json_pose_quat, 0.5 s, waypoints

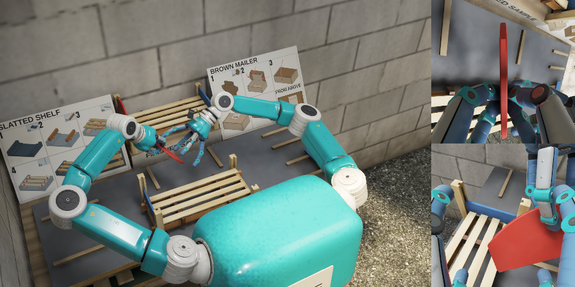R 452 100 255, -21 85 -49, 81 -13 -57, 126, tips 0 -70 123, 70 0 123, 0 69 123, -70 0 123. L 508 152 255, 26 -56 -78, 79 -35 51, 6, tips 0 10 123, 9 0 123, 0 -9 122, -11 0 123. Base. Camera -638 501 1293, 68 -33 -66, -45 -89 -2
{"right": {"position": [0.452, 0.100, 0.255], "rotation": [0.481, -0.736, -0.450, -0.153], "gripper": 0.126, "thumb": [0.000, -0.070, 0.123], "index": [0.070, 0.000, 0.123], "middle": [0.000, 0.069, 0.123], "ring": [-0.070, 0.000, 0.123]}, "left": {"position": [0.508, 0.152, 0.255], "rotation": [0.327, 0.820, 0.469, -0.027], "gripper": 0.006, "thumb": [0.000, 0.010, 0.123], "index": [0.009, 0.000, 0.123], "middle": [0.000, -0.009, 0.122], "ring": [-0.011, 0.000, 0.123]}, "base": [0.000, 0.000, 0.000]}

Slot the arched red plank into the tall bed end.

{"right": {"position": [0.415, 0.119, 0.255], "rotation": [0.518, -0.772, -0.361, -0.076], "thumb": [0.000, -0.069, 0.123], "index": [0.070, 0.000, 0.124], "middle": [0.000, 0.070, 0.123]}, "left": {"position": [0.423, 0.240, 0.260], "rotation": [0.196, 0.898, 0.353, -0.174], "gripper": 0.000, "thumb": [-0.001, -0.012, 0.107], "index": [-0.018, 0.003, 0.102], "middle": [-0.002, 0.018, 0.100], "ring": [0.018, 0.003, 0.101]}}
